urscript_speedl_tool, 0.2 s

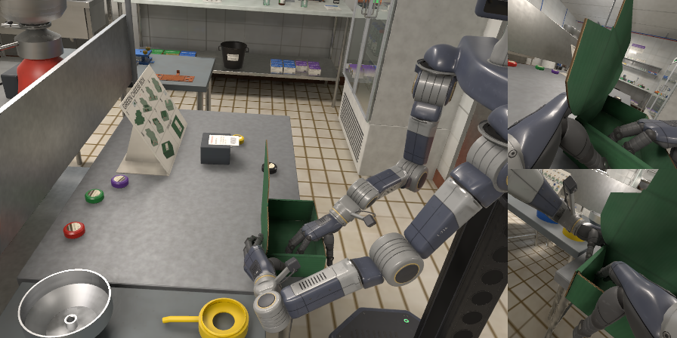R 206 822 852, -14 95 -29, -96 -20 -21, 96, tips 15 -12 123, 13 101 125, 2 106 125, -13 107 122, -28 103 103. L 101 784 848, 47 40 79, 75 28 -59, 96, tips 15 25 118, 20 -102 125, 4 -106 125, -12 -107 121, -28 -104 102. Base. Camera 840, 3 53 85, 100 -6 0

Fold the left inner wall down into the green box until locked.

speedl(in_tool([0.022, 0.006, -0.008, -0.08, -0.04, 0.00]), a=5) # right
rq_move(0) # right
set_thumb([0.000, 0.000, 0.000]) # right
set_index([0.016, 0.009, -0.002]) # right
set_middle([0.000, 0.000, 0.000]) # right
set_ring([0.000, 0.000, 0.000]) # right
set_little([0.000, 0.000, 0.000]) # right
speedl(in_tool([0.002, -0.003, 0.007, 0.00, 0.00, 0.00]), a=5) # left
rq_move(1) # left
set_thumb([0.003, -0.024, 0.008]) # left
set_index([0.001, -0.008, -0.001]) # left
set_middle([0.000, 0.000, 0.000]) # left
set_ring([0.000, 0.000, 0.000]) # left
set_little([0.000, 0.000, 0.000]) # left
set_base([0.000, 0.000, 0.00])
